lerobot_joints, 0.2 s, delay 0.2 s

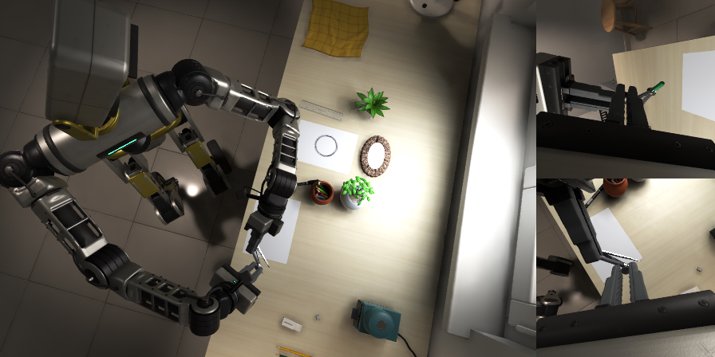R joints 76 -6 -48 51 -102 89 -67, 528 123 943, -9 58 -81, 91 38 17, 12. L joints 30 42 -16 117 -104 72 -122, 475 144 937, 45 -70 -56, -9 59 -80, 5. Torso joints 326. Camera 481 195 1803, -17 9 -98, 50 86 0
{"right_j1.pos": 75.7, "right_j2.pos": -6.2, "right_j3.pos": -48.0, "right_j4.pos": 50.7, "right_j5.pos": -102.0, "right_j6.pos": 88.9, "right_j7.pos": -67.5, "right_grip.pos": 10, "left_j1.pos": 29.9, "left_j2.pos": 42.4, "left_j3.pos": -15.7, "left_j4.pos": 117.4, "left_j5.pos": -103.5, "left_j6.pos": 72.0, "left_j7.pos": -121.6, "left_grip.pos": 5, "t1.pos": 325.7}

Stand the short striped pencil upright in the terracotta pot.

{"right_j1.pos": 75.7, "right_j2.pos": -6.2, "right_j3.pos": -48.1, "right_j4.pos": 51.0, "right_j5.pos": -102.1, "right_j6.pos": 88.9, "right_j7.pos": -67.5, "right_grip.pos": 0, "left_j1.pos": 29.0, "left_j2.pos": 43.1, "left_j3.pos": -15.0, "left_j4.pos": 118.8, "left_j5.pos": -103.2, "left_j6.pos": 72.0, "left_j7.pos": -121.0, "left_grip.pos": 0, "t1.pos": 325.7}
